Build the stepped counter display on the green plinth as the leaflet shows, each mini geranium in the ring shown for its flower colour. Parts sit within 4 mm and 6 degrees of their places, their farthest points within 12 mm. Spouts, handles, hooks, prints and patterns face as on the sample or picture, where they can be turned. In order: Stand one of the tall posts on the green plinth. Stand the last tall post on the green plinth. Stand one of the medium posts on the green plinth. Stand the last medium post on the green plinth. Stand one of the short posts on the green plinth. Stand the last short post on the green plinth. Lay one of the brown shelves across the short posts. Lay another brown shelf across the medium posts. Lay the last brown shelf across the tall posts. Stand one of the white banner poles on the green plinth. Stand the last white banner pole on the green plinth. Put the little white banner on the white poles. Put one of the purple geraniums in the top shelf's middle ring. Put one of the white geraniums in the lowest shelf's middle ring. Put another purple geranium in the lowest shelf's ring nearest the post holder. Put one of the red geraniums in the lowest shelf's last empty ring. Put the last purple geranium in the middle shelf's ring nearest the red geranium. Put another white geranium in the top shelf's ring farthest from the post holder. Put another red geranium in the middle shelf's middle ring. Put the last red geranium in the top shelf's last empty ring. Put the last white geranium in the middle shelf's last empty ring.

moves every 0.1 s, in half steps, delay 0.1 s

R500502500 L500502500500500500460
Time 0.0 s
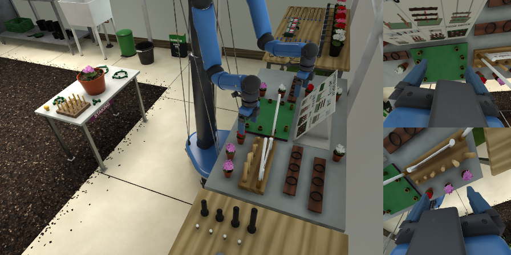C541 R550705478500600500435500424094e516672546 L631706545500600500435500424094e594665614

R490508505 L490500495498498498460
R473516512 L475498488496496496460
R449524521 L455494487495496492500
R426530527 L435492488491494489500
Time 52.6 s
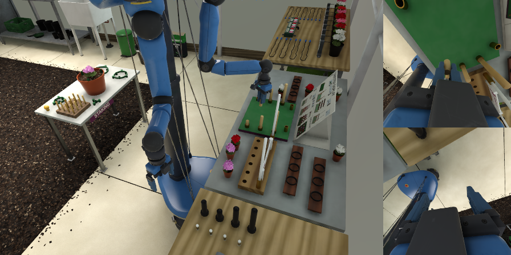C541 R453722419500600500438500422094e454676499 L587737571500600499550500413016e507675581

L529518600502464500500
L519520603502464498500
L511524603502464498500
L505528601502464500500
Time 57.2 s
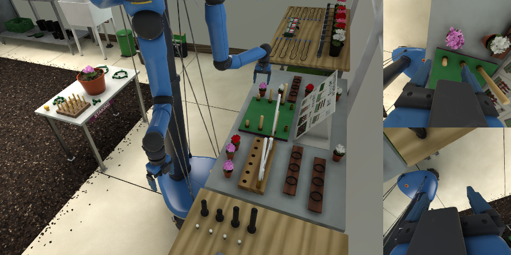C541 R453722419500600500438500422094e454676499 L597740625499600501595501468075e529676584

hold
B500504498
B499511494
B499520489
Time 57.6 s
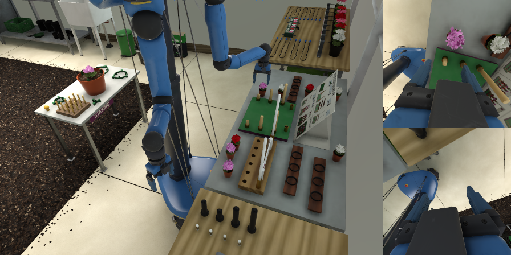C541 R453722420500600500437500422094e454676499 L597740625500600501595500468075e529676584

B499528485
B498535482
B498540480
B498544477
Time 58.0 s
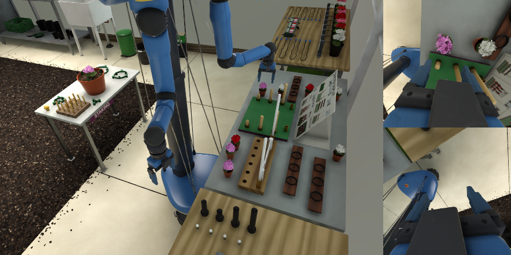C541 R454722430500600500434500425094e458676509 L607739628500600501593500464075e537676590

B498547475
B498549473
B498550473
B498550473
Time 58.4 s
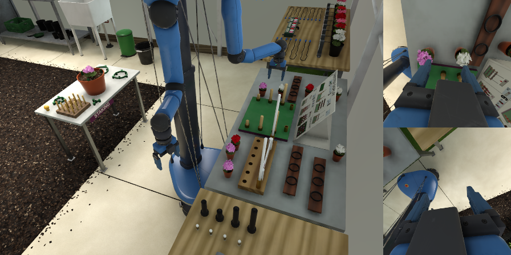C541 R458722449500600500428500430094e468676527 L625740635500600501590500457075e552676602

B498549474
B498546476
B498541478
B499535481
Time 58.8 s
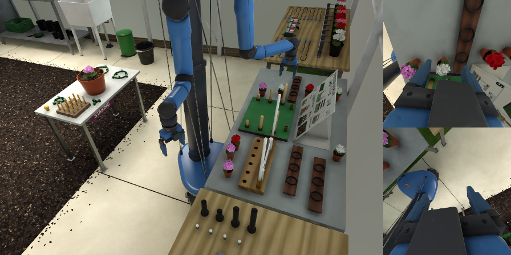C541 R463722468500600500423500436094e479676545 L645740640500600500586500450075e570676613

B499529484
B499523488
B499515492
B499507496
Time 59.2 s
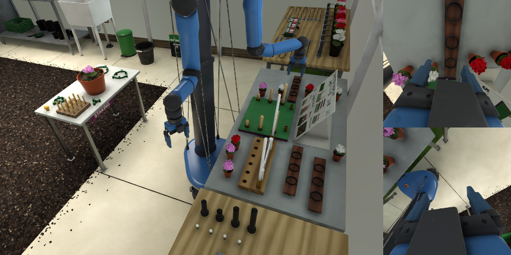C541 R467722479500600500420500440094e487676555 L658740642500600500584500445075e581676619

hold
hold
hold
hold
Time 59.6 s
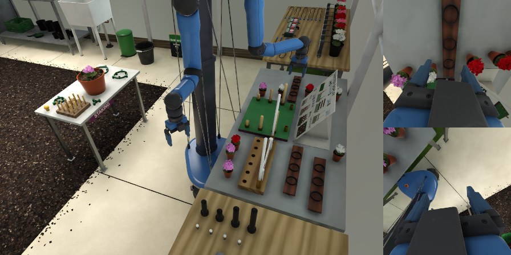C541 R467722481500600500420500441094e488676557 L659740642500600500583500445075e582676619

hold
hold
hold
hold
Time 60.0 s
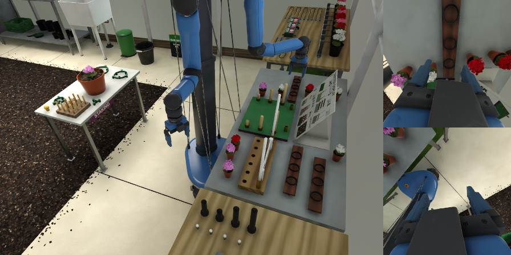C541 R468722481500600500419500441094e488676557 L659740642500600500583500445075e582676619

hold
L509502511500496500500
L521506521500492500500
L528520528500488500500
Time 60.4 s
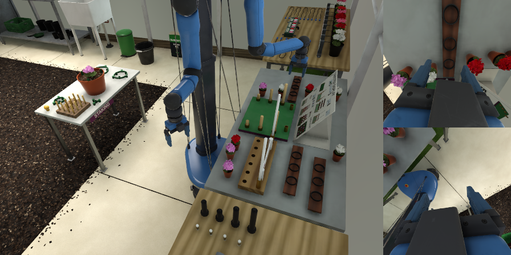C541 R467722480500600500419500441094e488676557 L660740643500600500584500446075e584676620

L530536530500486500500
L515552517500486500500
L498558502500486500500
L494550496500490500500
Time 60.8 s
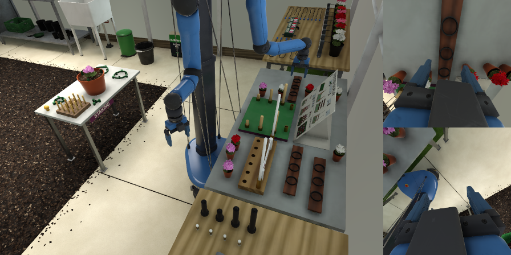C541 R468722481500600500420500441094e488676557 L665747648500600500589500454075e591675623

L496536498500494498500
L498520498
hold
hold
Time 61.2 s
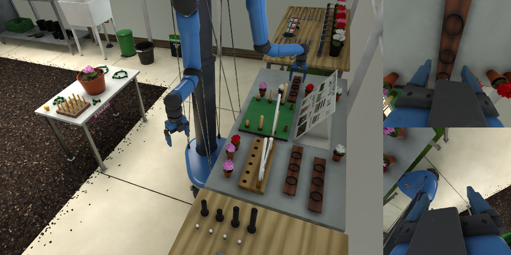C541 R467722480500600500420500441094e488676557 L664755648501600500591500459075e591674623

hold
hold
hold
L500500502
hold
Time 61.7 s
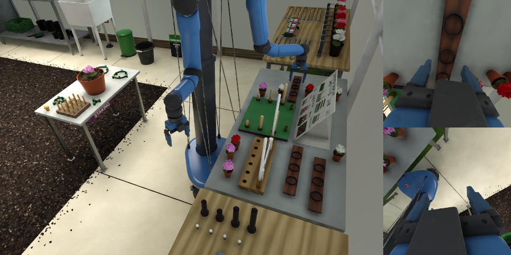C541 R467722481500600500420500441094e488676557 L664755648501600500591500459075e591674623

hold
hold
L502524502
L502546502
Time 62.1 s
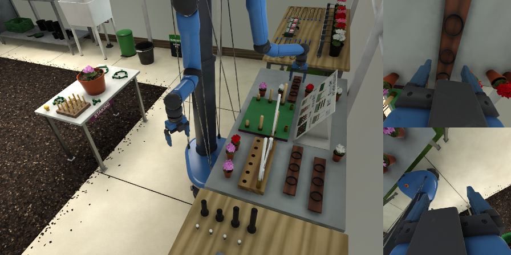C541 R467722481500600500420500441094e488676557 L664755648501600500591499459075e591674623

L502558502
L502564502500500500460
L502558502500500500460
L500546502500500500460
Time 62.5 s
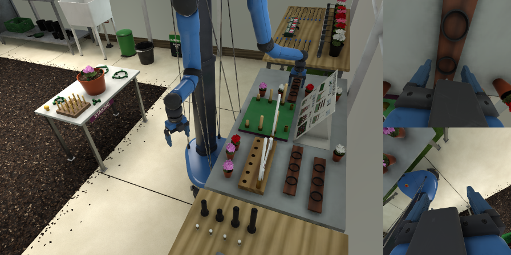C541 R467722481500600500419500441094e488676557 L665768648500600500591500459074e597673625

L500526502500500500460
L500510500500500500460
L500508500500500500490
L500508500500500500490
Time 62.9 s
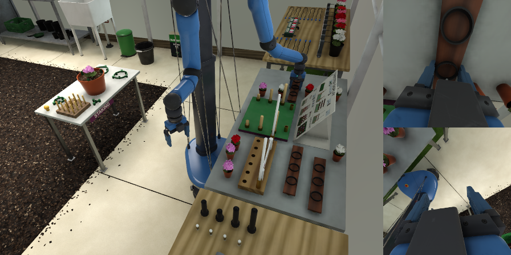C541 R467722480500600500419500441094e488676557 L665772649500600500591500459055e601672626

L500508500500500500490
hold
hold
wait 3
L500488500
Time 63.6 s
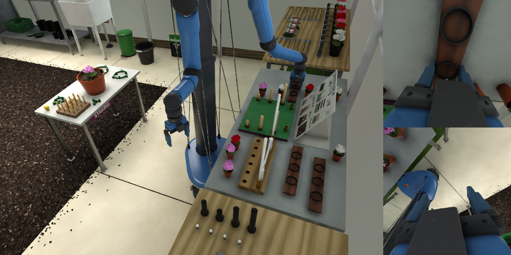C541 R467722480500600500419500441094e488676557 L665772649500600500591500459055e601672626

L500464498500498500500
L497438488500496500500
L490422473500494500500
L485422457500492500500
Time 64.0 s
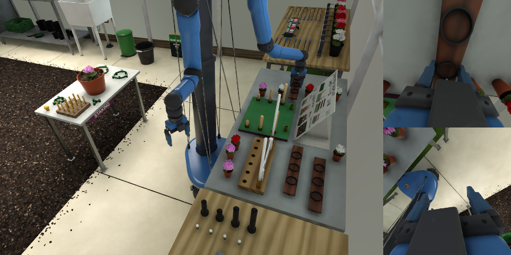C541 R468722481500600500420500441094e488676557 L665764648500600500592500461055e595674624

L480430443500492500500
L475438428500492500500
L471444418500492500500
L470448414500494502500
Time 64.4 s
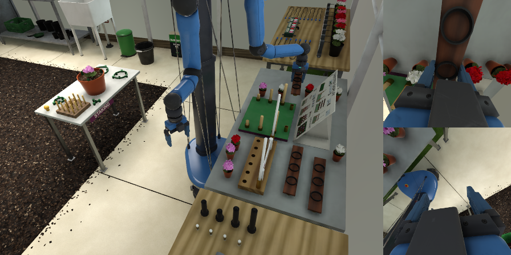C541 R467722481500600500419500441094e488676557 L660748635501600501594500466055e583676619

L468448414498494502500
L464448415498494500500
L462450415
L459452417500498500500
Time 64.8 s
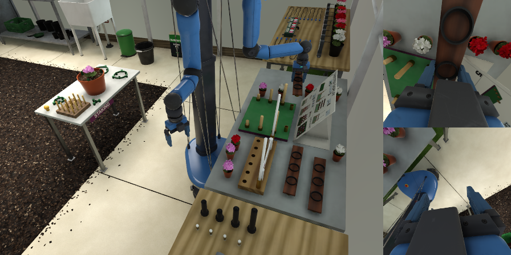C541 R468722481500600500420500441094e488676557 L653736616501600501596500471055e573676617

L457452419498498502500
L457460429498498502500
L456470439
L449478447
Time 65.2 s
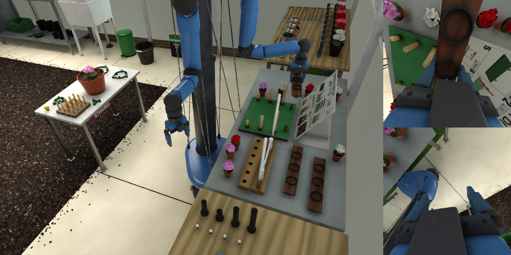C541 R467722481500600500419500441094e488676557 L644725599501600501596500472055e567676619

L443486454
L434496462
L424504469
L415514476500502500500
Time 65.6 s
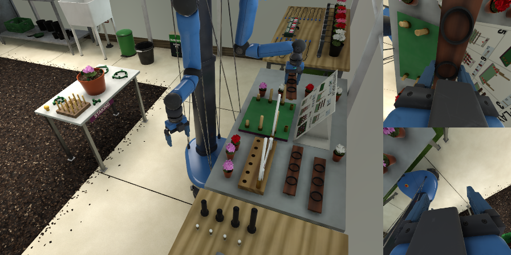C541 R468722481500600500419500441094e488676557 L631721589500600501596500473055e560675624

L407524482500504500500
L403532488498504502500
L400536495498506502500
L402542498500506500500
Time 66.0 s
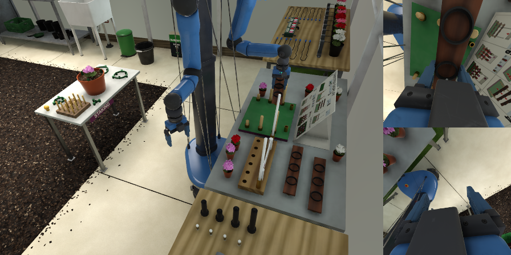C541 R467722480500600500419500441094e488676557 L611726584500600501596500471055e551671637

L406550498500506500500
L412556500498506502500
L422562501498508502500
L436566500500508502500
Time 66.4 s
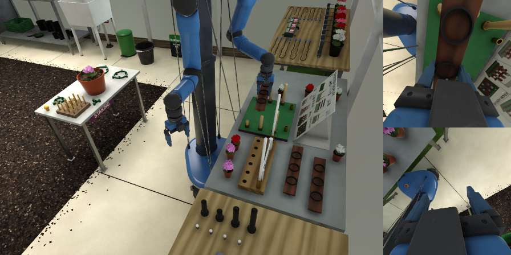C541 R467722481500600500419500441094e488676557 L590736584501600501594499466055e555666655

L452566501500506502500
L472558500500506500500
L486546499500506500500
L494526498
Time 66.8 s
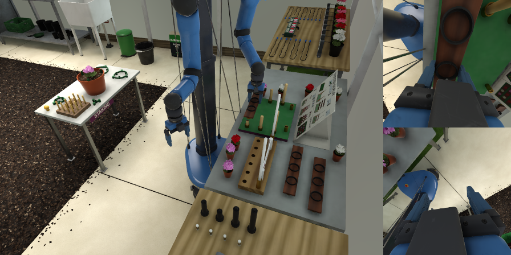C541 R468722481500600500420500441094e488676557 L580750584501600501592500461055e567666659

hold
L500502500
hold
L500504502
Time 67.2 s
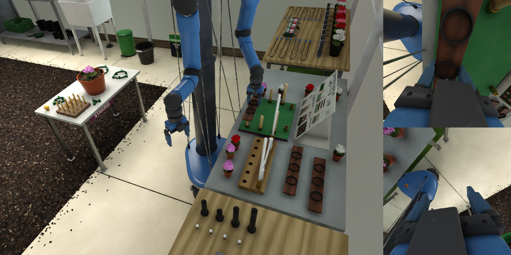C541 R467722481500600500420500441094e488676557 L579753584500600501592500460055e568666658

L500512502
L500522500
L500526500
L500524500
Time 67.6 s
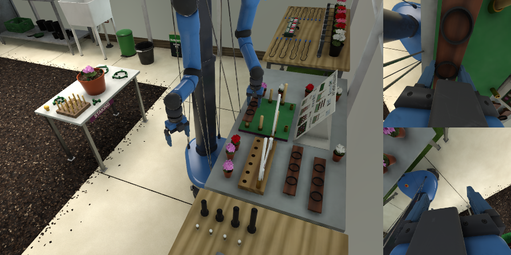C541 R467722481500600500419500441094e488676557 L579756584500600501592500460055e568667657

L500516500
L500510500
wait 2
L500506500
L500506500500500500517
L500504500
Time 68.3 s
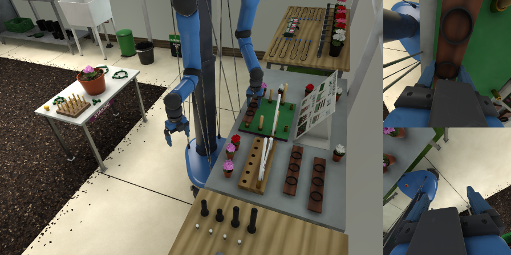C541 R467722481500600500420500441094e488676557 L579757584500600501592500460055e568667656

hold
hold
L500500500
L500486500
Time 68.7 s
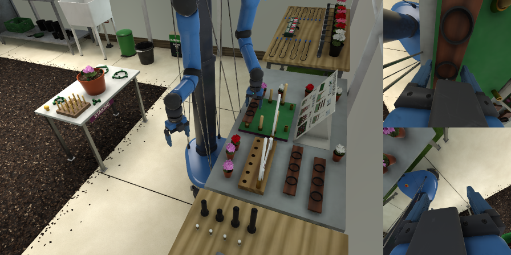C541 R467722481500600500419500441094e488676557 L579758584500600501592500460072e568667656

L500468500500500500503
L502448498502504500500
L507434492504510498500
L516430477508516495500
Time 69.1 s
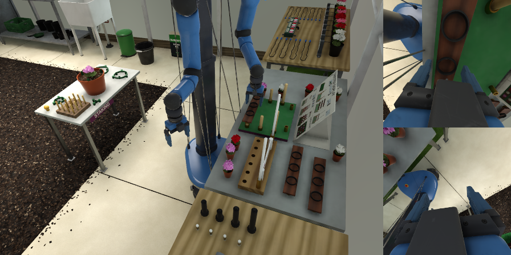C541 R467722481500600500419500441094e488676557 L579750584500600501591500459075e568666658

L525432462513522493500
L531434452513526493500
L533438448513524493500
L533442450513522493500
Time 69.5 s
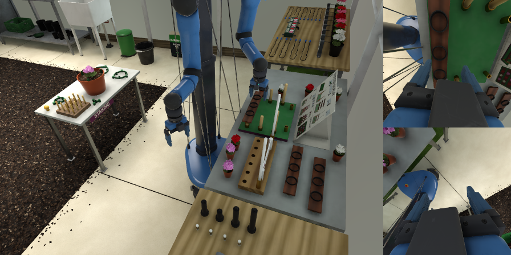C541 R467722481500600500419500441094e488676557 L584734577506600508583499445075e569670651

L533448458511522493500
L528460470509518493500
L521474479506512494500
L511490489
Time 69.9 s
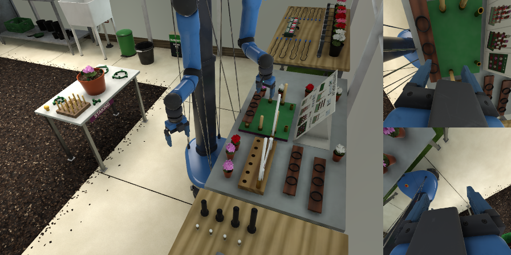C541 R467722480500600500420500441094e488676557 L591723567513598514573500432075e570674638

hold
L500502500
hold
hold
B501499495
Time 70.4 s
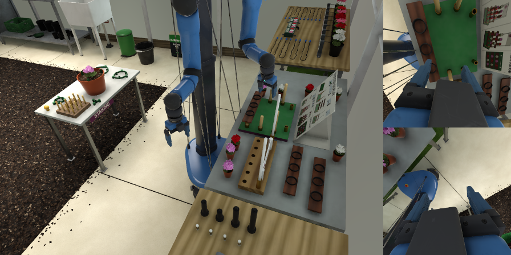C541 R467722481500600500420500441094e488676557 L593721566514598515572500431075e571674635

B504496487
B506492477
B508489469
B510487460
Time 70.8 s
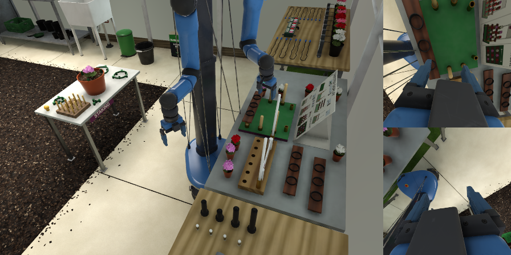C541 R461722481500600500417500445094e486676556 L590721560515598514568500427075e571674631

B513484452
B514481445
B515479439
B516478434
